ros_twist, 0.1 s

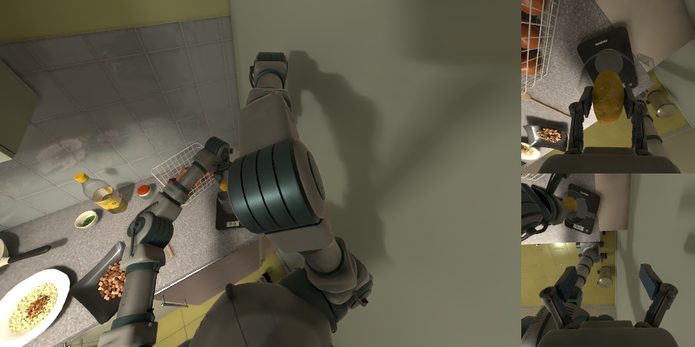R 427 -266 467, 0 0 -100, 0 -100 0, 96. L 523 -121 209, 1 0 -100, -70 -72 -1, 49. Base. Camera 56 -38 859, 54 -30 -79, -48 -88 0

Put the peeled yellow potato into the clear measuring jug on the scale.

right_twist: {linear: {x: 0.000, y: 0.000, z: 0.000}, angular: {x: 0.00, y: 0.00, z: 0.00}}
right_gripper: {position: 0.096}
left_twist: {linear: {x: 0.004, y: -0.014, z: -0.081}, angular: {x: 0.00, y: 0.00, z: 0.00}}
left_gripper: {position: 0.045}
cmd_vel: {linear: {x: 0.000, y: 0.000}, angular: {z: 0.00}}
